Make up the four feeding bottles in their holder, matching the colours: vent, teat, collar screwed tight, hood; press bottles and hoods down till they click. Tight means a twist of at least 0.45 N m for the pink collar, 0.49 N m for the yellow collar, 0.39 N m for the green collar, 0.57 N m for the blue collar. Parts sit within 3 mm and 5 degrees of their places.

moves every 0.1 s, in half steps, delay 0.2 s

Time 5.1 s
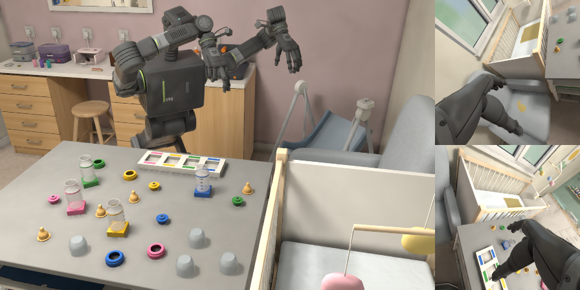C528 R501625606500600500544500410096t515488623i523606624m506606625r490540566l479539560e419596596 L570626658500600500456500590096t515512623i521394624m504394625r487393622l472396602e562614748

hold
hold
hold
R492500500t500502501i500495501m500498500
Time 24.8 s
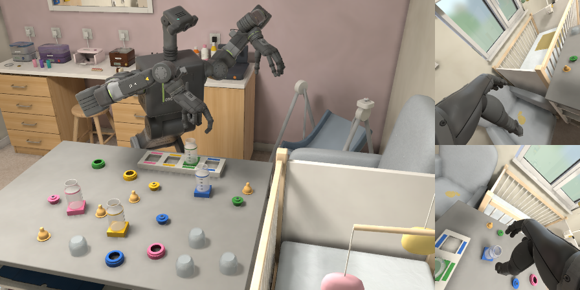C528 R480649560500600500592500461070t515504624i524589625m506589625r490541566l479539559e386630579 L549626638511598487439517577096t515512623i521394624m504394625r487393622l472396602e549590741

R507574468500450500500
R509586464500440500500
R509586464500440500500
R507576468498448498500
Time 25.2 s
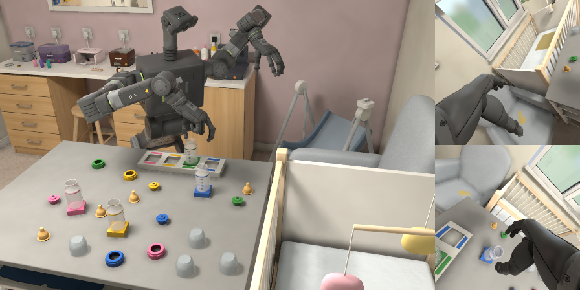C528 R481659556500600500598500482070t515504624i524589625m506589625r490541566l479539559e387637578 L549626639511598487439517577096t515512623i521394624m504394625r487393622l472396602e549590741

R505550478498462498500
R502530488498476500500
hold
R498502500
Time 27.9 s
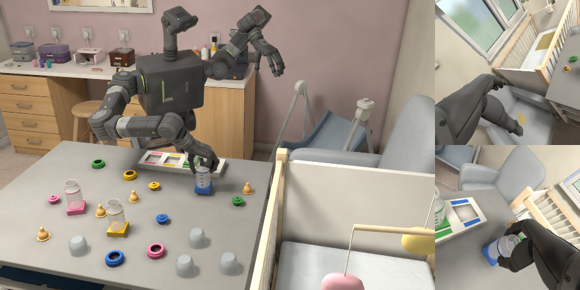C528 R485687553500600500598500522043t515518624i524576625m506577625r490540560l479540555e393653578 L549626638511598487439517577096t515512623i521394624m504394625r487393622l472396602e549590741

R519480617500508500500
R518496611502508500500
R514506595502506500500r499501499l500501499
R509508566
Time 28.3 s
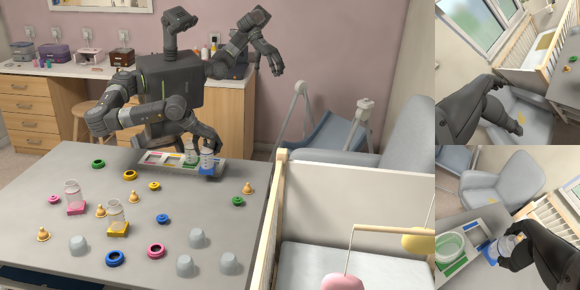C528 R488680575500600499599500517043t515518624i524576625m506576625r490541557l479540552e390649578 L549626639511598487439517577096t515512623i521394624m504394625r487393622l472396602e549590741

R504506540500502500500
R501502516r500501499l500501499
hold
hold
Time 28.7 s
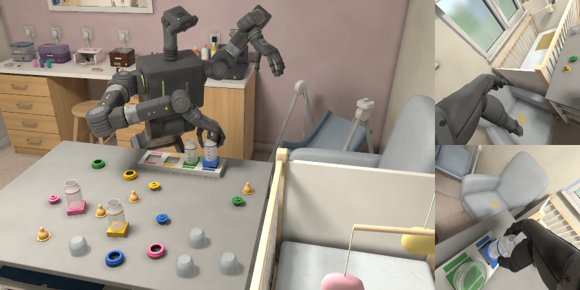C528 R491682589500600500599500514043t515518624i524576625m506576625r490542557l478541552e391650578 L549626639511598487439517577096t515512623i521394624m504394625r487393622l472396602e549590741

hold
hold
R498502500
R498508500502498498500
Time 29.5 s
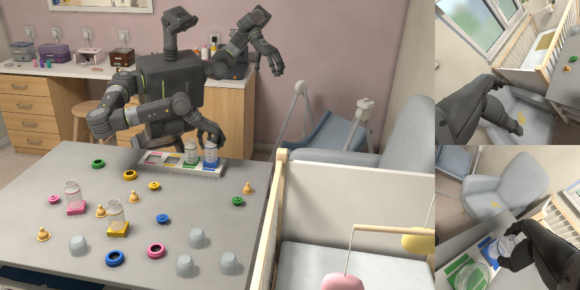C528 R491684590500600501599500515043t515518624i524576625m506576625r490543556l478542551e391651578 L549626638511598487439517577096t515512623i521394624m504394625r487393622l472396602e549590741

hold
R498504500t501530492i499485497m500487497e498496500
R498512500t502531491i499484497m500486496
R496520500
R494526500
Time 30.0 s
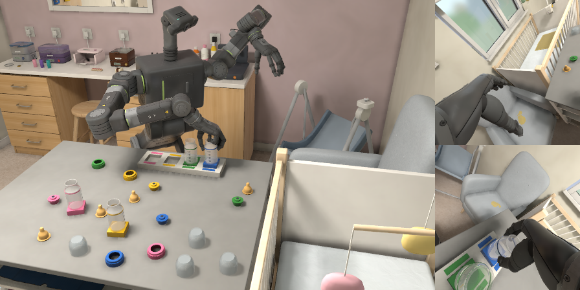C528 R491686590500600501599499515043t515518624i524576625m506577625r490543556l478542551e391652578 L549626639511598486439517577096t515512623i521394624m504394625r487393622l472396602e549590741

R494526500
R494530500
R494534500
R494534498
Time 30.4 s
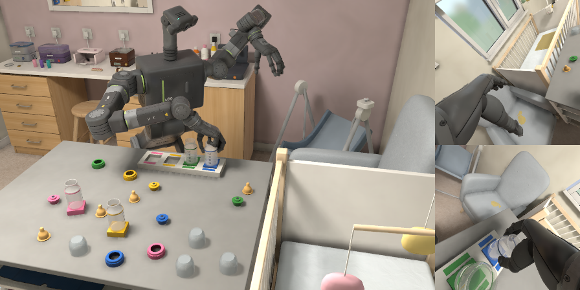C528 R491688590502600500599498515043t515518624i525576625m506577625r490543556l478542551e390653578 L549625639511598486439518577096t515512623i521394624m504394625r487393622l472396602e549589741

hold
hold
R496520500t501516498i499492499m500492499
R498508500t500500501i500499500m500499500
R498506500t500499500i500501500m500501500
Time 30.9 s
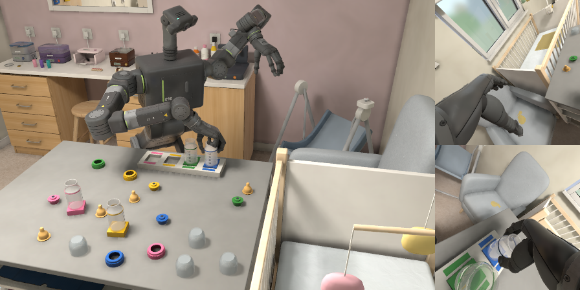C528 R491688590502600500599498515043t515518624i525576625m506577624r490543556l478542551e390653578 L549626639511598486439518577096t515512623i521394624m504394625r487393622l472396602e549589741

R498504500t500499500i500502500m500502500
R496498500t500499499i500502500m500502500
R496486500t500498500i500503500m500502500
R496458498t500492500i499509500m500508500r500500503l501498502
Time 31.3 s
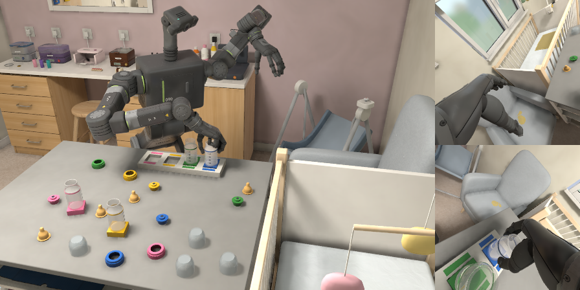C528 R491689590501600501599499515047t515516624i525578625m506579625r490543556l478542551e391653578 L549626638511598487439517577096t515512623i521394624m504394625r487393622l472396602e549590741

R496432492500502500500t500489501i499511500m500511501r500499504l500499503
R491410478500506500500i499508500m500508501r500498507l501498506e500450496
R484404459500512500500t500496500i500503500m500502500l500499504
R475418433500520500500r500500504
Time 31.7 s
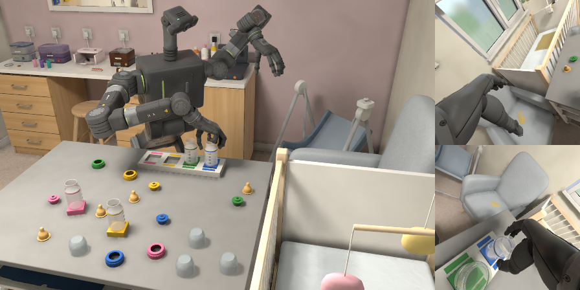C528 R491682589500600501599499514063t514509624i524586626m506586625r490542558l478541553e391650578 L549625638511598486439517577096t515512623i521394624m504394625r487393622l472396602e549590741

R465446413500526500500r500500502l500500502
R456478396500530500500r500500502
R449496386500532500500
R441510384500534500500r500500502l500500501e460500506
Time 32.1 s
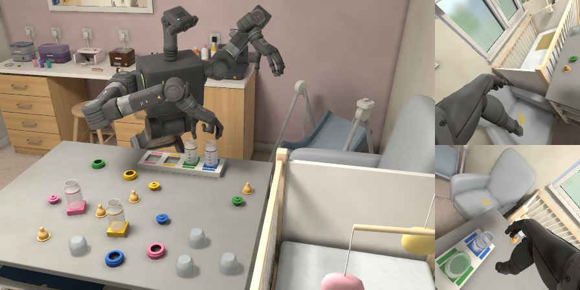C528 R486666577500600501600500502069t514505624i524589626m506589625r490541564l478540557e388642577 L549626639511598486439518577096t515512623i521394624m504394625r487393622l472396602e549590741

R436512387498536500500
R432510391498536500500
R428510393498536500500l501499501
R422510397498536500500
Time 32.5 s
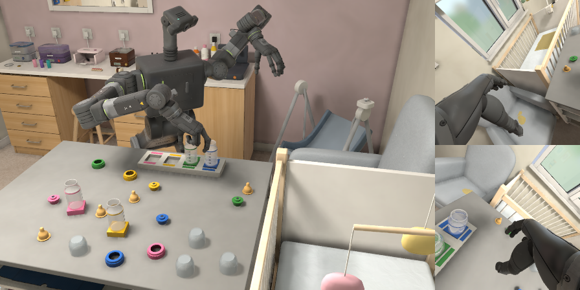C528 R475667553501600501598500478069t514505624i524589626m506589625r490541566l478540559e380642579 L549625638511598486439517577096t515512623i521394624m504394625r487393622l472396602e549590741

R416510399500538500500e468498509
R412510404500536500500e470496509
R408510408498536500500
R405510414498536502500
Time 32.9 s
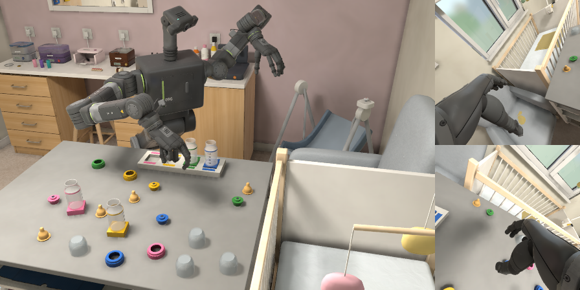C528 R460670532501600501589500454069t514505624i524589626m506589625r490541566l479539560e374643580 L549626638511598487439517577096t515512623i521394624m504394625r487393622l472396602e549590741

R403510418498536500500
R397510420500536500500
R395512426500534500500e482496507
R404512438500530502500
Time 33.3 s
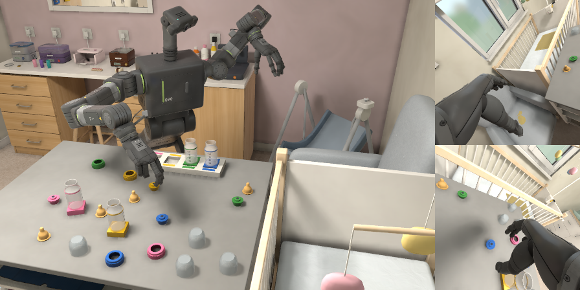C528 R441672513501600500574499433069t514505624i524589626m506589625r490541566l479539560e369643582 L549625638511598486439517577096t515512623i521394624m504394625r487393622l472396602e549590741

R416510451498526502500
R441508468498518500500
R465504483498510500500
R484502493
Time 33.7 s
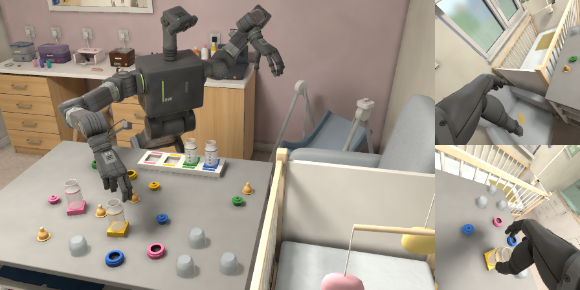C528 R421675499500600500558500418069t514505624i524589626m506589625r490541566l479539560e366642583 L549625638511598487439517577096t515512623i521394624m504394625r487393622l472396602e549590741

R496498500500502502500
hold
hold
hold
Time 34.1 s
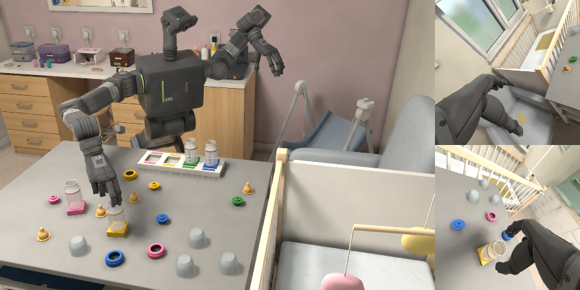C528 R416676497500600500554500416069t514505624i524589626m506589625r490541566l479539560e365643583 L549626638511598487439517577096t515512623i521394624m504394625r487393622l472396602e549590741

hold
hold
hold
R502496502
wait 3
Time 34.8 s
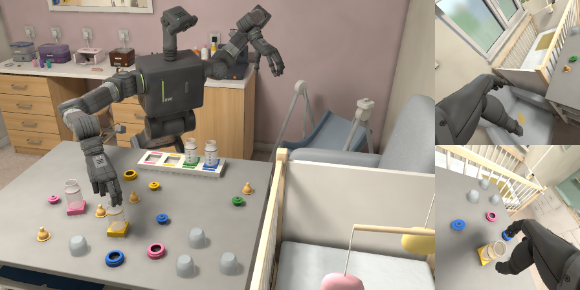C528 R417676497500600500554500416069t514505624i524589626m506589625r490541566l479539560e366643583 L549626638511598487439517577096t515512623i521394624m504394625r487393622l472396602e549590741

R500514504t501506500i499495500m500495500
R502532504
R500550502m500495500
R502556500t500505500i500495500m500495500
R500552502t500504500m500495500
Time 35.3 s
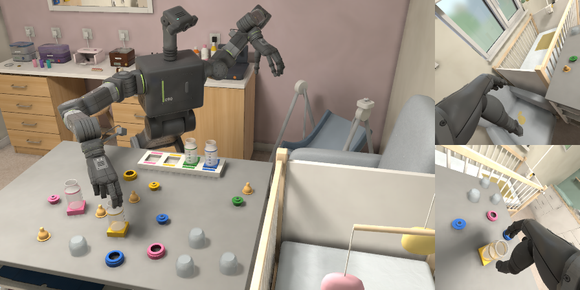C528 R417679497500600500553500415061t515509624i523585626m506585625r490541566l479539560e365644583 L549626638511598487439517577096t515512623i521394624m504394625r487393622l472396602e549590741

R500538504t500504500i500495500m500495500
R500518502t500504500i500495500m500495500
R500508502t500504500i500495500m500495500
Rt500504500i500495500m500499500
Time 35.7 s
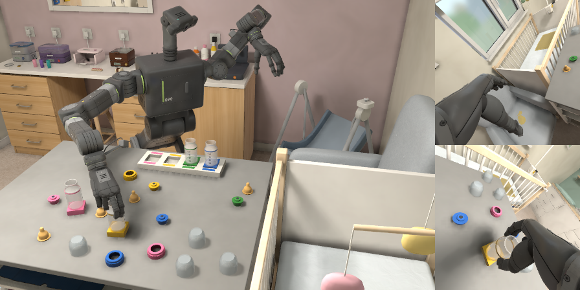C528 R417690497500600500554500416051t515514624i523580626m506579625r490541566l479539560e365649584 L549626638511598487439517577096t515512623i521394624m504394625r487393622l472396602e549590741

Ri500498500m500498500
Rt501514498i500493499m500493498r500500498l500501498
Rt502524495i499488498m500488497r500500497l501500497
R502496504t502527493i499487497m500487496l501500497
R504488510500498500500t502528493i498485497m500486496r500500497l501500497
R509474526498490500500r500500497
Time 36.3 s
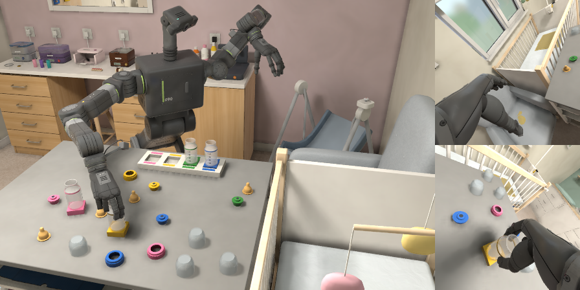C528 R417691497500600500553500416044t515517624i524576626m506576625r490541565l479539558e365649584 L549626638511598487439517577096t515512623i521394624m504394625r487393622l472396602e549590741

R514458549498482498500m499486496r500500497l500500498e467484513
R523450577500470498500r500500497l500500498e457480518
R530446599500462500500
R536450612500456500500i499485497r500501497l500501498
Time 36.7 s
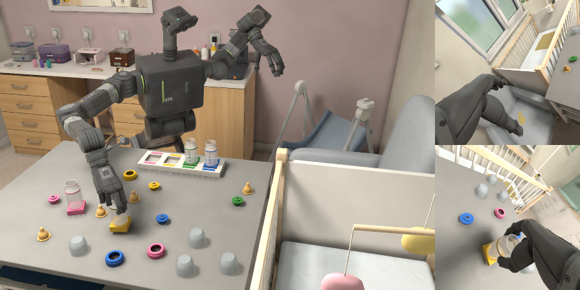C528 R419687501500600499559499419043t515517624i524576625m506575625r490540561l479539555e361648585 L549626638511598487439517577096t515512623i521394624m504394625r487393622l472396602e549590741

R537454618502454500500
R539466620502452500500
R539474622502450500500r499501498l500501499
R541486626502450500500
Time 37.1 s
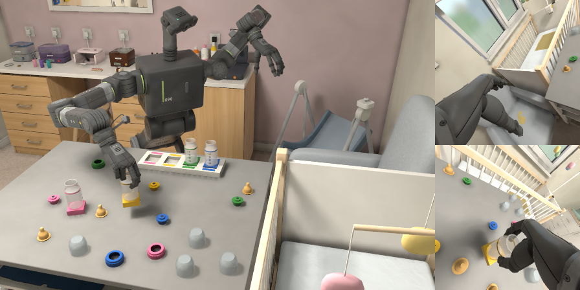C528 R425677523500600499579499439043t515517624i524576625m506575625r490541558l479540552e352645590 L549625638511598487439517577096t515512623i521394624m504394625r487393622l472396602e549590741

R541496626502450500500
R541504626502450500500e488500510
R541506628502448500500e492500506
R541506628502450498500e500502500
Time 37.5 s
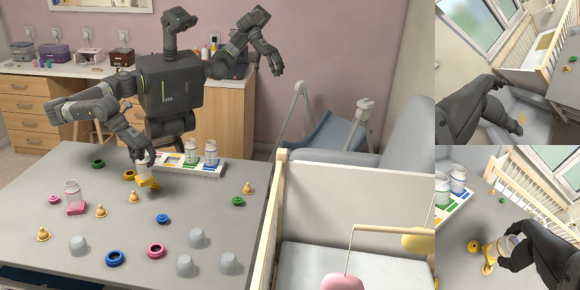C528 R433674547500600499595500470043t515517624i524576625m506575625r490542556l478541551e347646594 L549625638511598487439517577096t515512623i521394624m504394625r487393622l472396602e549590741

R541508626502450498500e508506494
R541510626502450500500
R541512622500450500500
R538520612502456500500
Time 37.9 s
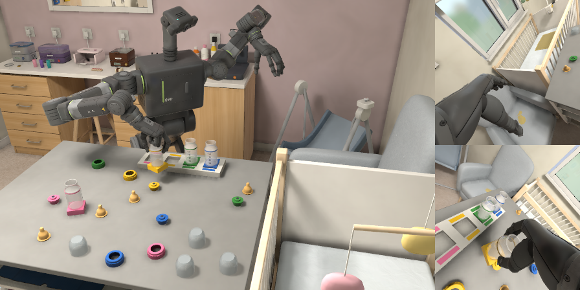C528 R441676573500600500600500504043t515517624i524576625m506575625r490542556l478541551e346646594 L549626639511598487439517577096t515512623i521394624m504394625r487393622l472396602e549590741

R530522591502464498500
R520520561502476498500
R511514534500486500500
R505506516500494500500
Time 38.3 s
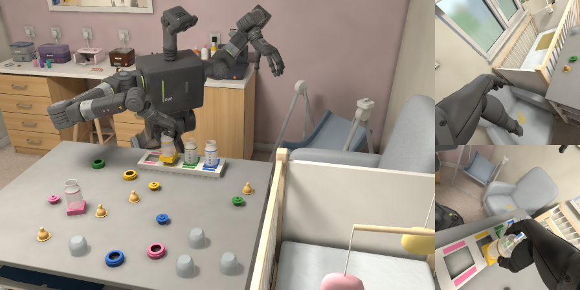C528 R449680596500600500594500535043t515517624i524576625m506575625r490542556l478541551e352649590 L549626639511598487439517577096t515512623i521394624m504394625r487393622l472396602e549590741

R502502506
hold
hold
hold
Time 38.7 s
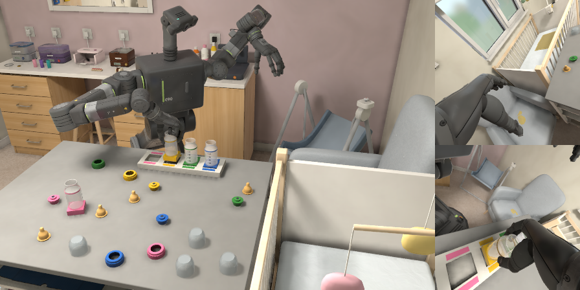C528 R450682600500600500591500541043t515517624i524576625m506575625r490542556l478541551e354650589 L549626639511598487439517577096t515512623i521394624m504394625r487393622l472396602e549590741

hold
hold
hold
R498500498
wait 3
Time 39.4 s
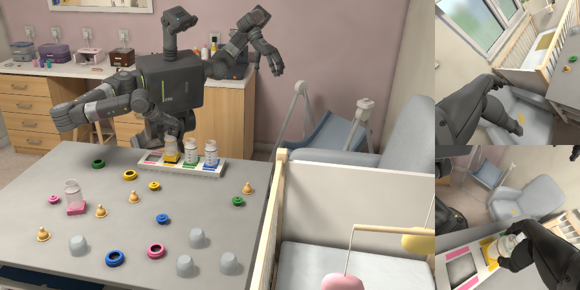C528 R450682600500600500591499541043t515517624i524576625m506575625r490542556l478541551e354650589 L549625639511598486439517577096t515512623i521394624m504394625r487393622l472396602e549590741

R500502502500498500500
R500508500
R500514500
R500514500
R500508502
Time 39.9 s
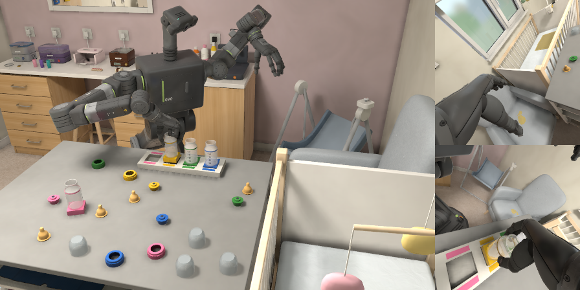C528 R450684600500600500591499541043t515517624i524576625m506575625r490542556l478541551e354650589 L549626639511598486439517577096t515512623i521394624m504394625r487393622l472396602e549590741

hold
R500498500
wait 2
R500504502t502530492i498483497m500485496r500501499l500501500
R500512502t502531492
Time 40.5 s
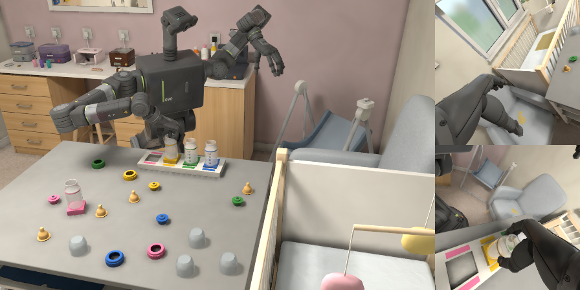C528 R450685600500600500591499541043t515517624i524576625m506575625r490542556l478541551e354651590 L549625639511598486439517577096t515512623i521394624m504394625r487393622l472396602e549590741

R498520502i498483496
R496524500t502532491
R496522502e496500504
R494526502500500502500
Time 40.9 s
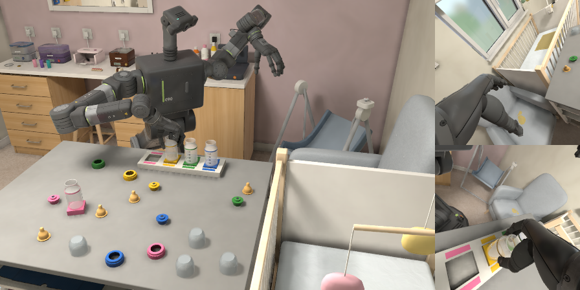C528 R450688600501600500591499541043t515517624i523576626m506575625r490543556l478542551e353652590 L549626639511598486439517577096t515512623i521394624m504394625r487393622l472396602e549590741

R494528500
hold
R494526500
R494526500
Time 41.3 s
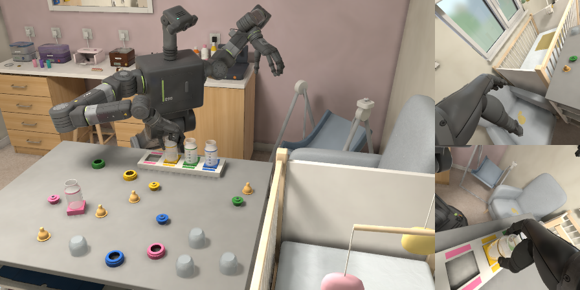C528 R450689600501600499591499541043t514518624i523576625m506575625r490543556l478542551e353652590 L549625639511598486439518577096t515512623i521394624m504394625r487393622l472396602e549589741

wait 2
R498514500t502516497i500492499m500492498
R500502500t500500501i500499500m500499500
R500500500t500499500i500501500m500501500
R500500500t500499500i500502500m500502500
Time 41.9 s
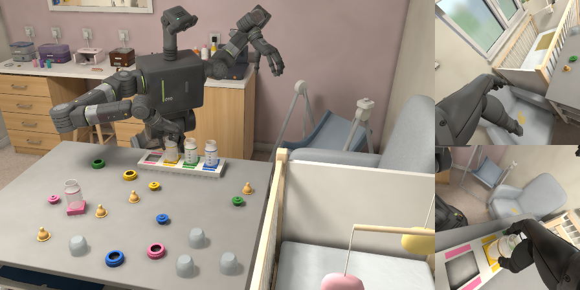C528 R450688600501600500591500541044t514517624i524576625m506575625r490543556l478542551e353652590 L549626639511598486439518577096t515512623i521394624m504394625r487393622l472396602e549590741

R498494502t500499499i500502500m500502500
R498484500t500498500i500503500m500502500
R496458498t500492500i500508500m500508500r500500503l501498502
R492432494t501490500i500510500m500511500r500499504l500499503
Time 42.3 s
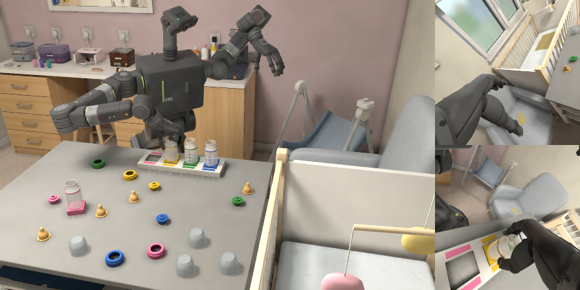C528 R450688600500600500591500541049t514514624i524579625m506578625r490543556l478542551e353652590 L549625639511598486439518577096t515512623i521394624m504394625r487393622l472396602e549590741

R481410483t501492500i500507500r500498507l501498505
R467402469500502500500m501504500l500499504
R448416448500506500500t500499500r500501503
R431444433500506502500r500500502l500500502e459480526
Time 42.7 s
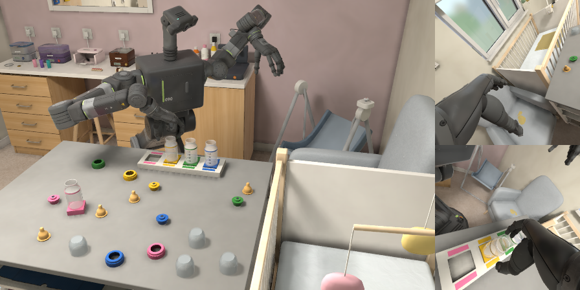C528 R448674597500600500591500541068t515505624i524588625m506589625r490541561l478540555e353648589 L549625639511598486439518577096t515512623i521394624m504394625r487393622l472396602e549590741

R415470419500508502500r500500502e449490536
R409490412500508500500r500499503l501500502e455496536
R404502408500508500500r500500502e457500536
R404504408500508500500r500499501
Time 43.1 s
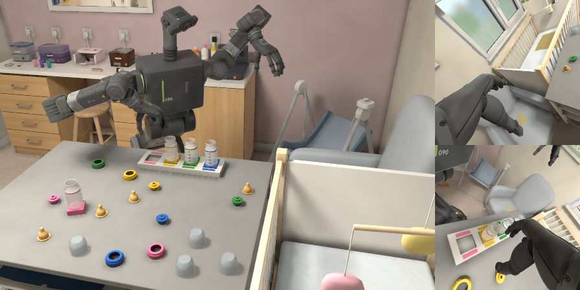C528 R433663583500600500593500536069t515504624i524588625m507589625r490541565l478540558e346643594 L549625639511598486439517577096t515512623i521394624m504394625r487393622l472396602e549590741

R406504408500508502500l500499501
R406502408500508502500
R406504410500508502500
R408504410498510502500
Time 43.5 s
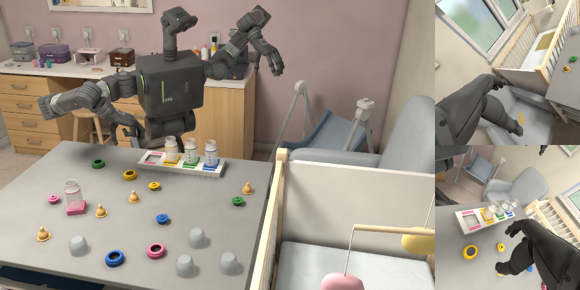C528 R414664564501600500595499531069t515504624i524588625m507589625r490540566l479539559e339643600 L549625639511598486439518577096t515512623i521394624m504394625r487393622l472396602e549590741

R406504406498510502500
R408506408500508502500e523494481
R412512410500508502500e531488473
R417520417498508502500
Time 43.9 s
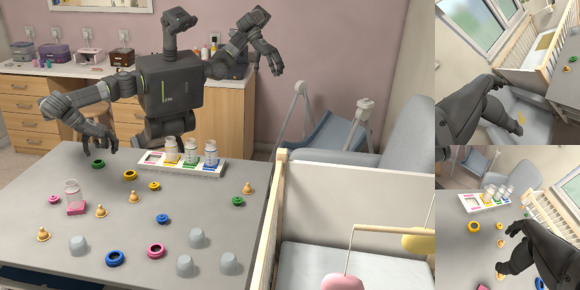C528 R394665545501600500597499525069t515504624i524588625m507589625r490540566l478539560e339644600 L549625639511598486439518577096t515512623i521394624m504394625r487393622l472396602e549590741

R431536429498506502500
R446544444498504502500
R465540463500504504500
R481526481
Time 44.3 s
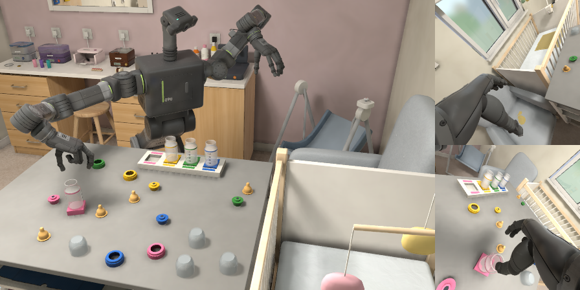C528 R377671529501600500598498520069t515504624i524588625m507589625r490540566l478539560e346642594 L549625638511598487439518577096t515512623i521394624m504394625r487393622l472396602e549590741

R494512494
hold
hold
hold
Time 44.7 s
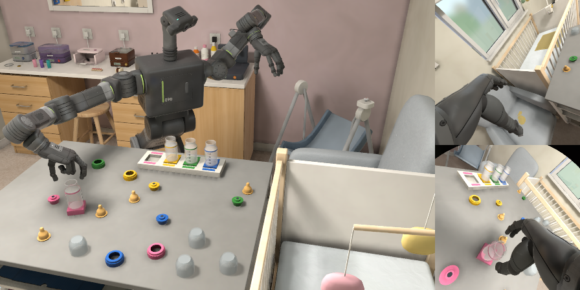C528 R373676525500600501598500519069t515504624i524588625m507589625r490540566l478539560e351643591 L549625638511598487439518577096t515512623i521394624m504394625r487393622l472396602e549590741

hold
hold
hold
R504496502
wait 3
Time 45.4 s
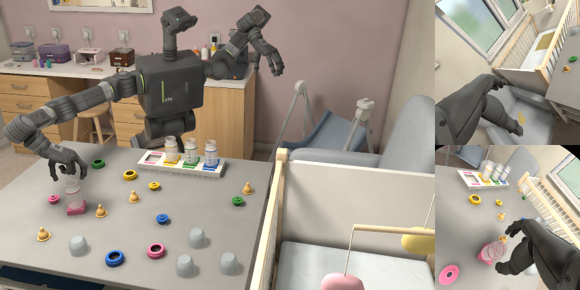C528 R374676525500600500598500519069t515504624i524588625m507589625r490540566l478539560e351643591 L549625638511598487439517577096t515512623i521394624m504394625r487393622l472396602e549590741

R502512500498500500500t500507500i500494500m500495500
R502530500
R500550502t500506500i500494500m500495500
R500556502t500505500i500495500m500495500
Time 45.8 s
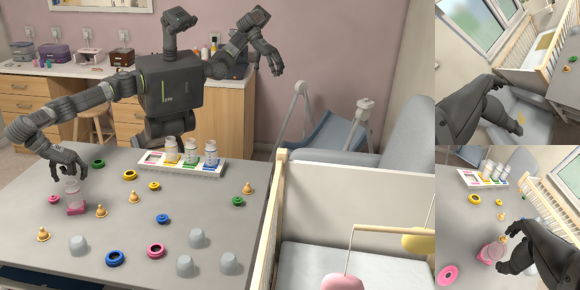C528 R374678525500600500598500519063t515508624i524585625m507586625r490540566l478539560e350643591 L549625638511598487439517577096t515512623i521394624m504394625r487393622l472396602e549590741

R500550502t500505500i500495500m500495500
R502536502i500495500m500495500
R502520502t500504500i500495500m500495500
R500508502t500499500i500499500m500496500
